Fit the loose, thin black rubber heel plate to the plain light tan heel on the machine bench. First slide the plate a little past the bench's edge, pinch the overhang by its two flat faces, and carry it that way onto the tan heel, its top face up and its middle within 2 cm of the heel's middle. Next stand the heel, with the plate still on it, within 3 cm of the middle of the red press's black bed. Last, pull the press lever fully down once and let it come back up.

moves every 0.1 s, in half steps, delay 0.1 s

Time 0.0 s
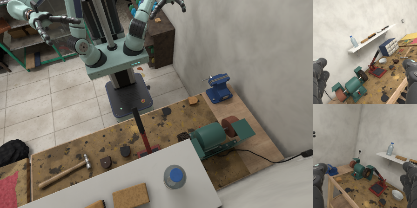C562 R385625418588507453454487412152t500408677i515590678m485590678e369615528 L511635463483507402410540519152t500592677i515409678m485409678e495666608

hold
L504518476507494502500t500496500i500504500m500504500
L514544441514486507500t500493500i500508500m500508500
L520560415521480511500t500490500i500510500m500510500
L521566410523478511500t500490500i500510500m500510500
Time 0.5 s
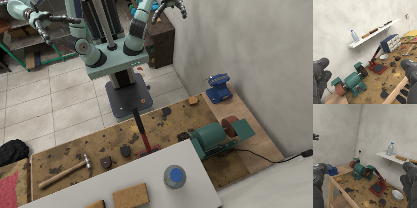C562 R385625418588507453454487412152t500408677i515590678m485590678e369615528 L513641455489513402408535515148t500586677i515416678m485416678e494660605

L522566414523476511500t500491500i500510500m500510500
L520566417521478511500t500493500i500510500m500510500
L518568417521478509500t500494500i500510500m500510500
L519574419521478509500t500494500i500511500m500511500
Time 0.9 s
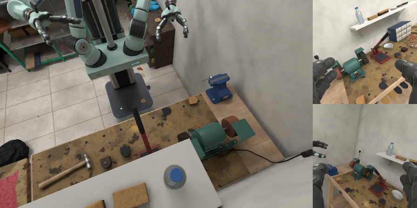C562 R385625418588507453454487412152t500408677i515590678m485590678e369615528 L518656436502530404404526506124t500575677i515429678m485429678e491637590

L516582424521478509500t500493500i500511500m500511500
L512588431520478507500t500493500i500511500m500511500
L511592437520480505500t500492500i500511500m500511500
L508596442518482506500t500492500i500511500m500511500
